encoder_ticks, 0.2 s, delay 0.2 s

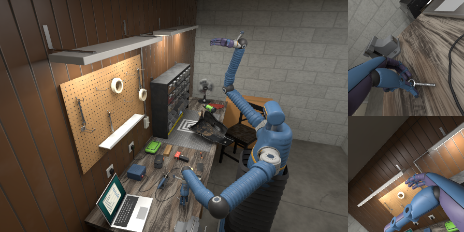R joints 118 33 -26 89 70 -87 107, 491 -194 1114, 35 94 -5, 93 -34 11, 116, tips 15 -27 139, 23 111 142, 6 111 142, -11 112 137. L joints 85 61 -106 115 67 -107 160, 573 418 15, 1 -1 -100, 23 -97 2, 40, tips 15 -14 144, 23 -69 142, 6 -69 142, -9 -31 71. Torso joints 470. Camera 300 1476 1331, 28 -84 -46, -95 -32 1
3396,2419,1750,3058,2846,1060,3268,116,15,-27,139,23,111,142,6,111,142,-11,112,137,3019,2737,847,3361,2807,827,3871,40,15,-14,144,23,-69,142,6,-69,142,-9,-31,71,470

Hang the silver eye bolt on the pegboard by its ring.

3396,2419,1750,3058,2846,1060,3268,116,15,-27,139,23,111,142,6,111,142,-11,111,137,3018,2737,847,3360,2807,829,3871,30,15,-19,144,24,-64,142,6,-63,142,-9,-32,70,470
